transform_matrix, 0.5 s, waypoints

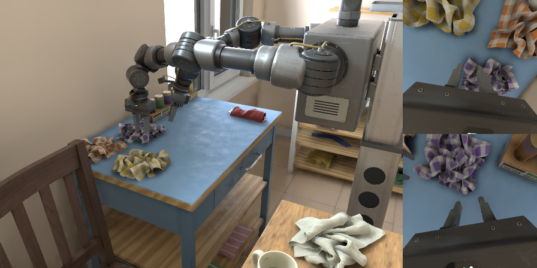R 671 70 828, 30 18 -94, 57 -82 3, 40. L 695 230 827, 0 0 -100, 100 0 0, 34. Base. Camera -118 1179 1385, 45 -78 -43, -87 -50 -1
right matrix: 0.765 0.571 0.299 0.671 0.544 -0.821 0.175 0.070 0.345 0.029 -0.938 0.828; gripper: 0.040
left matrix: -0.002 1.000 -0.004 0.695 1.000 0.002 0.001 0.230 0.001 -0.004 -1.000 0.827; gripper: 0.034
base: 0.000 0.000 0.000

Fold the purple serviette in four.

right matrix: 0.764 0.571 0.300 0.692 0.547 -0.820 0.168 0.079 0.342 0.036 -0.939 0.779; gripper: 0.032
left matrix: -0.003 1.000 0.003 0.699 1.000 0.003 0.004 0.232 0.004 0.003 -1.000 0.777; gripper: 0.031
